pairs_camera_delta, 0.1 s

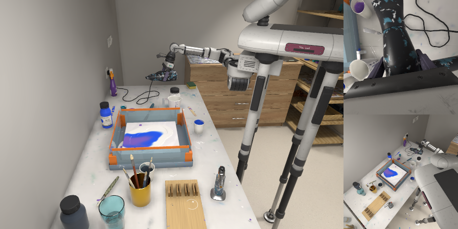R -62 -271 1634, -36 86 37, -28 -47 84, 79. Base. Camera 797, 1 -87 -50

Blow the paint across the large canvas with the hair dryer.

position x=+36 y=-16 z=+40 rotation rx=+0.4 ry=+3.7 rz=+1.7 grip=-10 | base forward=+0 left=+0 turn_left=+0.0
